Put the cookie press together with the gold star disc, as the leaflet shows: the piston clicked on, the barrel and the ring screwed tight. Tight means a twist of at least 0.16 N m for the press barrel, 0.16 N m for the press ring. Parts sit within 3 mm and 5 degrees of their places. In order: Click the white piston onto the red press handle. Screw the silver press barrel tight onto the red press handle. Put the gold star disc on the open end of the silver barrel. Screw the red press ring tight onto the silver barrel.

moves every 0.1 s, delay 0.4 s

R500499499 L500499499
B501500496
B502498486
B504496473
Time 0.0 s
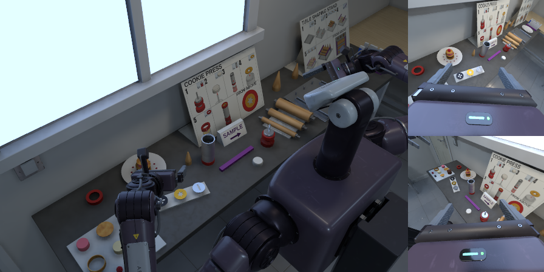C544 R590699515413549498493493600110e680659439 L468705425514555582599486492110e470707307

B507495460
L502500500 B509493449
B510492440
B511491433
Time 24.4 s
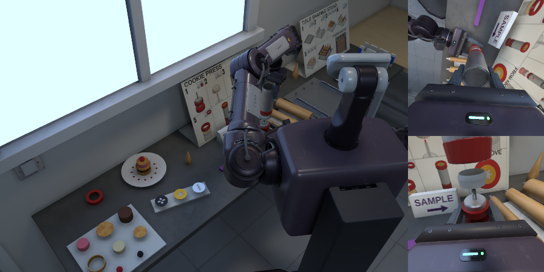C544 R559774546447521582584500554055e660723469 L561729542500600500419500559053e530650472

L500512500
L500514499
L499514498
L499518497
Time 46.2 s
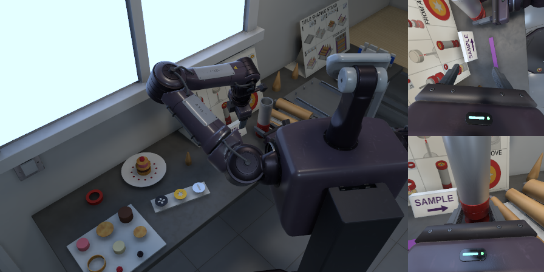C544 R559774546447521582584500554055e659723469 L527734511499594534538532413078e470646447

L474514472493484494500e484515473
L475516471492484494500e487515474
L475516472493484495500
L475518472493484495500
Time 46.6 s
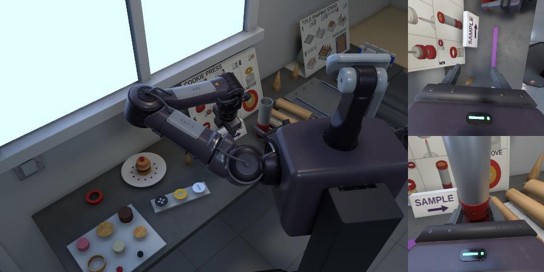C544 R559774546447521582584500554055e659723469 L515737499498592540560533427072e457654432

L475519472492484495500
L475519472492484496500
L475518472493484497500
L475518472493483497500
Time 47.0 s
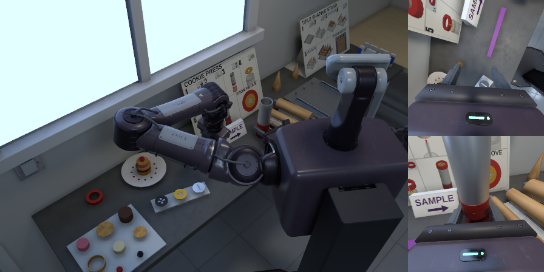C544 R559774546447521582584500554055e659723469 L502745485499596528581518444072e450664415

L475518472493483498500
L475518472493483498500
L476518472492484499500e501510480
Re497499501 L478516475493485499500e502502486
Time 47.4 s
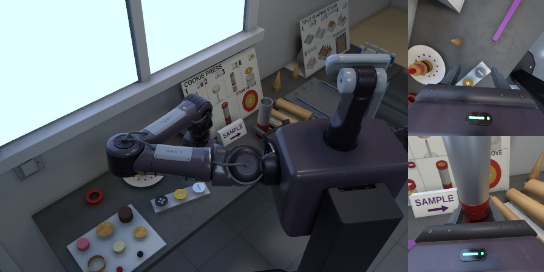C544 R558774546447521582584500554055e659723469 L492752475500598518592508461072e448672405

L482513480495488500500e500499489
L488509484496491500500e501500494
L493504490497494500500e500499498
L496502495499497500500e500498501
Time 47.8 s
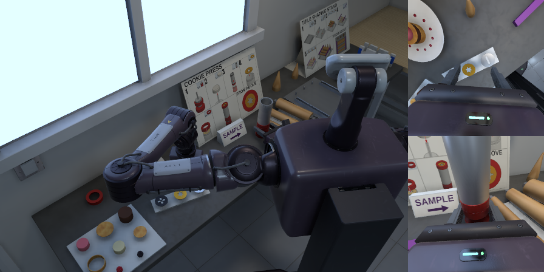C544 R558774546447521582584500554055e659723469 L479762461500600506599501489072e448680391

L499501497
hold
hold
hold
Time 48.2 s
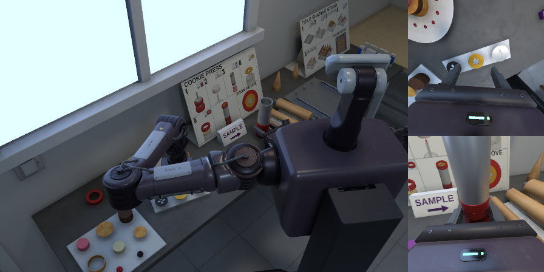C544 R558774546447521582584500554055e659723469 L474765456500600500600500501072e449680389

hold
hold
L503499500
L504498501
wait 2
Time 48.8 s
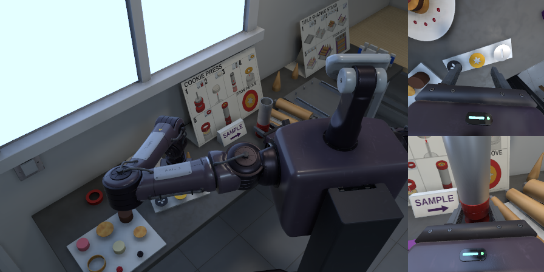C544 R558774546447521582584500554055e659723469 L474766455500600500600500502072e449680388

hold
L501509499
L501518499
L501521500
